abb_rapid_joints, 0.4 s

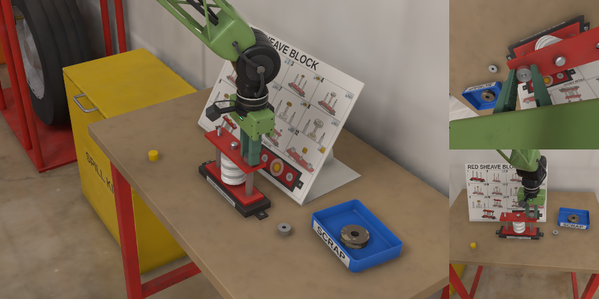R joints 8 46 91 0 44 166, 929 -127 121, 0 0 -100, -10 100 0, 25. Torso joints 687. Base. Camera 521 -1070 857, 29 77 -57, 94 -34 1
MoveAbsJ [8.3,45.9,90.6,-0.2,43.5,166.3], vmax, fine, tool0;
g_MoveTo 24.8;
Set_torso [687.0];
Set_base [0.0,0.0,0.0];

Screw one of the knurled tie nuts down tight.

MoveAbsJ [8.3,45.9,90.6,-0.2,43.5,156.0], vmax, fine, tool0;
g_MoveTo 39.8;
Set_base [-0.1,0.1,0.0];
